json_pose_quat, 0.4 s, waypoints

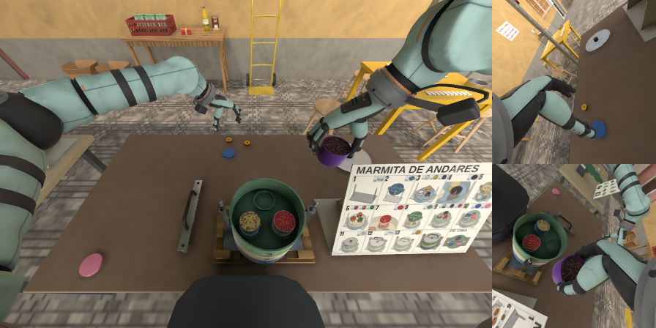R 379 -180 333, -6 -20 -98, 28 94 -20, 49, tips 14 9 105, 17 71 105, 3 71 105. L 602 63 229, -1 -1 -100, -56 83 0, 75, tips 12 5 105, 18 -83 105, 3 -83 106. Base. Head 0 43. Camera 145 -1 575, 63 0 -77, 0 -100 0
{"right": {"position": [0.379, -0.180, 0.333], "rotation": [0.014, -0.146, -0.984, 0.102], "gripper": 0.049, "thumb": [0.014, 0.009, 0.105], "index": [0.017, 0.071, 0.105], "middle": [0.003, 0.071, 0.105]}, "left": {"position": [0.602, 0.063, 0.229], "rotation": [0.006, 0.296, -0.955, 0.003], "gripper": 0.075, "thumb": [0.012, 0.005, 0.105], "index": [0.018, -0.083, 0.105], "middle": [0.003, -0.083, 0.106]}, "base": [0.000, 0.000, 0.000], "head": [0.000, 0.750]}

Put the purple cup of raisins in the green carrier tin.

{"right": {"position": [0.342, -0.111, 0.293], "rotation": [0.008, -0.029, -0.994, 0.106], "gripper": 0.034, "thumb": [0.013, 0.021, 0.104], "index": [0.017, 0.063, 0.104], "middle": [0.003, 0.067, 0.104]}, "left": {"position": [0.655, 0.074, 0.189], "rotation": [-0.003, 0.432, -0.902, 0.003], "thumb": [0.013, 0.005, 0.105], "middle": [0.003, -0.084, 0.105]}}
